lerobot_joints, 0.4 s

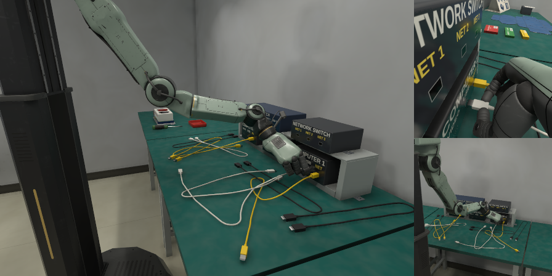R joints 1 26 54 -42 -54 108, 768 -110 840, 48 6 -88, 15 -99 2, 1, tips 21 42 128, 24 71 131, 8 54 75, -14 52 67. Torso joints 758. Base. Camera 392 -838 1211, 6 95 -30, 100 -7 -2
{"j1.pos": 0.5, "j2.pos": 26.1, "j3.pos": 54.1, "j4.pos": -42.4, "j5.pos": -53.8, "j6.pos": 107.9, "grip.pos": 1, "thumb_x.pos": 21.0, "thumb_y.pos": 41.9, "thumb_z.pos": 128.1, "index_x.pos": 24.1, "index_y.pos": 70.7, "index_z.pos": 130.8, "middle_x.pos": 8.3, "middle_y.pos": 54.2, "middle_z.pos": 75.4, "ring_x.pos": -13.5, "ring_y.pos": 52.2, "ring_z.pos": 67.1, "t1.pos": 757.6, "forward.pos": 0.0, "left.pos": 0.0, "turn_left.pos": 0.0}

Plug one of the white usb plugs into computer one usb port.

{"j1.pos": 0.1, "j2.pos": 28.4, "j3.pos": 50.7, "j4.pos": -42.6, "j5.pos": -54.7, "j6.pos": 110.6, "grip.pos": 0, "thumb_x.pos": 23.7, "thumb_y.pos": 57.0, "thumb_z.pos": 121.1, "index_x.pos": 27.1, "index_y.pos": 55.7, "index_z.pos": 122.8, "middle_x.pos": 8.3, "middle_y.pos": 54.2, "middle_z.pos": 75.5, "ring_x.pos": -13.5, "ring_y.pos": 52.1, "ring_z.pos": 67.2, "t1.pos": 757.6, "forward.pos": 0.0, "left.pos": 0.0, "turn_left.pos": 0.0}
